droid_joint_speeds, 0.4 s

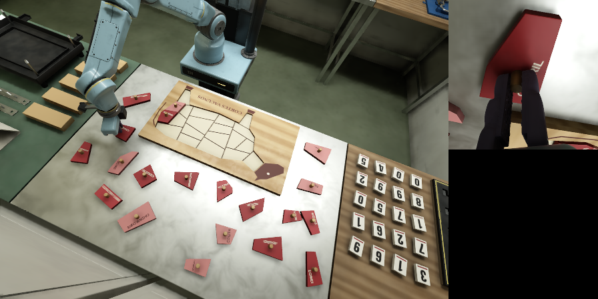R joints 20 49 21 77 -37 67 -132, 668 -85 27, 1 1 -100, -87 -48 -1, 10. Torso joints 414. Base. Camera 960 373 697, -48 -10 -87, -38 92 10

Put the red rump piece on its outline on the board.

[0.00, -0.07, 0.01, -0.05, -0.01, 0.14, -0.07, 1.00, 0.000, 0.000, 0.000, 0.000]
